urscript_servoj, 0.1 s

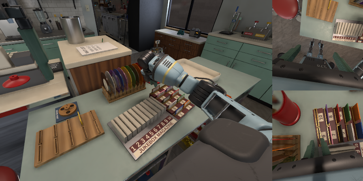R joints 84 41 -50 69 39 -105 91, 604 -464 130, 8 -40 -91, -98 -20 0, 22. L joints 138 16 -69 92 -59 115 -93, 362 48 466, 0 0 -100, 0 -100 0, 110. Torso joints 465. Base. Head -32 38. Camera 149 -46 555, 67 -42 -62, -53 -85 0
servoj([1.4574, 0.7094, -0.8765, 1.2024, 0.6776, -1.8264, 1.5875]) # right
rq_move(204) # right
servoj([2.4049, 0.2858, -1.2121, 1.5993, -1.0243, 2.0059, -1.6145]) # left
rq_move(0) # left
set_torso([0.465])
set_base([0.000, 0.000, 0.0000])
set_head([-0.5596, 0.6675])

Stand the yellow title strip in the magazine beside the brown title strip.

servoj([1.4596, 0.6763, -0.9252, 1.3002, 0.7045, -1.8252, 1.5666]) # right
servoj([2.4059, 0.2851, -1.2117, 1.5985, -1.0241, 2.0064, -1.6142]) # left
set_base([0.000, 0.000, 0.0001])
